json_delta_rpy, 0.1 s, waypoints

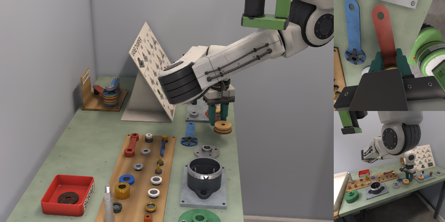R 592 -120 920, 0 0 -100, -79 -61 0, 31. Base. Camera 261 1188 1603, 33 -84 -44, -93 -37 0

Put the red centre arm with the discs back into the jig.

{"arm": {"position": {"x": 4.3, "y": -8.5, "z": 49.1}, "rotation": {"roll": 0.4, "pitch": -0.2, "yaw": -0.3}, "grip": 0.00}, "base": {"forward": 0.0, "left": 0.7, "turn_left": 0.0}}
